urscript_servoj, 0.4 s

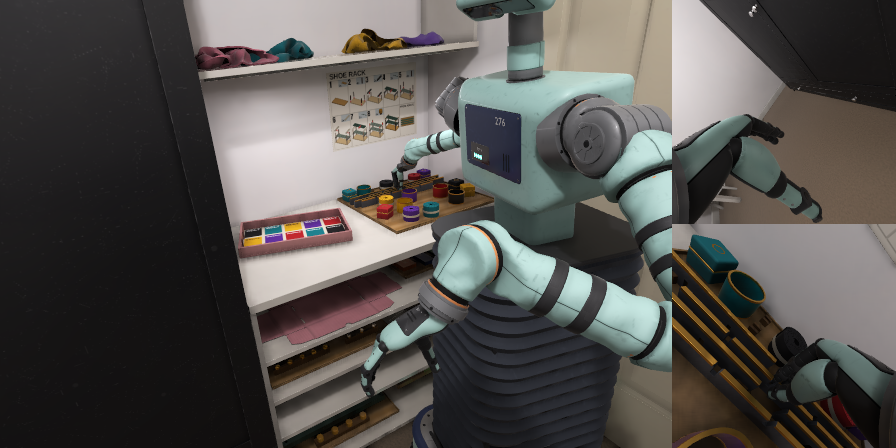R joints -46 45 42 71 68 -42 34, -16 -784 32, 0 0 -100, 26 -97 0, 2, tips 13 31 106, 18 46 106, 3 45 107. L joints 10 55 -7 130 68 -98 69, 416 309 163, 0 0 -100, -100 0 0, 81, tips 13 10 103, 18 -89 104, 3 -90 105. Torso joints 269. Base. Camera 575 722 590, -19 -90 -40, -97 24 -9
servoj([-0.8008, 0.7798, 0.7313, 1.2318, 1.1859, -0.7310, 0.5889]) # right
rq_move(250) # right
set_thumb([0.013, 0.031, 0.106]) # right
set_index([0.018, 0.046, 0.106]) # right
set_middle([0.003, 0.045, 0.107]) # right
servoj([0.1807, 0.9651, -0.1211, 2.2669, 1.1781, -1.7073, 1.1966]) # left
rq_move(0) # left
set_thumb([0.013, 0.010, 0.103]) # left
set_index([0.018, -0.089, 0.104]) # left
set_middle([0.003, -0.090, 0.105]) # left
set_torso([0.269])
set_base([0.000, 0.000, 0.0000])

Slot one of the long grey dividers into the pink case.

servoj([-0.8132, 0.7834, 0.7384, 1.2455, 1.1917, -0.7407, 0.5992]) # right
rq_move(255) # right
set_thumb([0.014, 0.044, 0.100]) # right
set_index([0.017, 0.039, 0.102]) # right
set_middle([0.003, 0.042, 0.103]) # right
servoj([0.1801, 0.9652, -0.1205, 2.2666, 1.1782, -1.7064, 1.1957]) # left
set_base([0.000, 0.000, 0.0001])
